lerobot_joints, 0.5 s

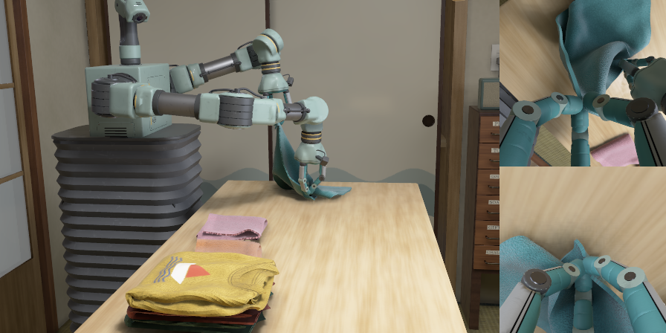R joints 85 11 -94 66 -116 97 24, 576 -22 855, -6 10 -99, -100 -3 6, 0, tips 0 -4 147, 7 3 147, -6 4 148. L joints 106 23 -87 104 -117 114 43, 471 61 1050, 10 -2 -99, 99 -1 10, 2, tips 0 9 145, 5 -6 143, -6 -7 143. Torso joints 331. Base. Camera 737 -1786 1290, -19 96 -20, 98 18 -3
{"right_j1.pos": 85.3, "right_j2.pos": 11.1, "right_j3.pos": -93.6, "right_j4.pos": 66.4, "right_j5.pos": -116.2, "right_j6.pos": 97.2, "right_j7.pos": 23.7, "right_grip.pos": 0, "right_thumb_x.pos": 0.0, "right_thumb_y.pos": -3.8, "right_thumb_z.pos": 146.9, "right_index_x.pos": 7.2, "right_index_y.pos": 2.9, "right_index_z.pos": 147.2, "right_middle_x.pos": -5.7, "right_middle_y.pos": 4.2, "right_middle_z.pos": 148.3, "left_j1.pos": 106.2, "left_j2.pos": 23.5, "left_j3.pos": -87.2, "left_j4.pos": 104.3, "left_j5.pos": -116.8, "left_j6.pos": 114.0, "left_j7.pos": 43.4, "left_grip.pos": 1, "left_thumb_x.pos": 0.0, "left_thumb_y.pos": 9.3, "left_thumb_z.pos": 144.5, "left_index_x.pos": 4.5, "left_index_y.pos": -6.4, "left_index_z.pos": 142.5, "left_middle_x.pos": -6.4, "left_middle_y.pos": -7.3, "left_middle_z.pos": 142.9, "t1.pos": 331.2, "forward.pos": 0.0, "left.pos": 0.0, "turn_left.pos": 0.0}

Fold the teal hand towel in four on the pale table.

{"right_j1.pos": 85.6, "right_j2.pos": 10.8, "right_j3.pos": -94.0, "right_j4.pos": 66.1, "right_j5.pos": -116.4, "right_j6.pos": 97.4, "right_j7.pos": 23.7, "right_grip.pos": 30, "right_thumb_x.pos": 0.0, "right_thumb_y.pos": -29.0, "right_thumb_z.pos": 146.7, "right_index_x.pos": 27.0, "right_index_y.pos": 16.5, "right_index_z.pos": 145.7, "right_middle_x.pos": -27.7, "right_middle_y.pos": 15.7, "right_middle_z.pos": 146.0, "left_j1.pos": 106.2, "left_j2.pos": 23.5, "left_j3.pos": -87.2, "left_j4.pos": 104.3, "left_j5.pos": -116.8, "left_j6.pos": 114.0, "left_j7.pos": 43.3, "left_grip.pos": 8, "left_thumb_x.pos": 0.0, "left_thumb_y.pos": -9.2, "left_thumb_z.pos": 133.0, "left_index_x.pos": -12.2, "left_index_y.pos": 6.7, "left_index_z.pos": 127.4, "left_middle_x.pos": 13.7, "left_middle_y.pos": 7.6, "left_middle_z.pos": 126.8, "t1.pos": 331.2, "forward.pos": 0.0, "left.pos": 0.2, "turn_left.pos": 0.0}
